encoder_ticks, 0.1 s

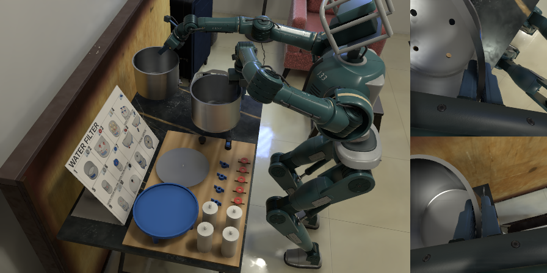R joints 97 11 -106 25 -89 50 22, 793 -237 954, 67 -6 -74, -8 -100 1, 10. L joints 118 16 -107 101 -63 78 2, 398 11 945, -2 -1 -100, -97 -25 2, 7. Torso joints 295. Base. Camera 350 1209 1836, 11 -72 -69, -98 -18 3
3153,2178,839,2331,1039,2621,2300,10,3389,2236,836,3193,1326,2931,2065,7,295,0,0,2048

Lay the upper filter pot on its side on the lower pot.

3196,2243,829,2481,1025,2627,2355,0,3422,2328,812,3227,1326,2946,2085,0,295,0,0,2048
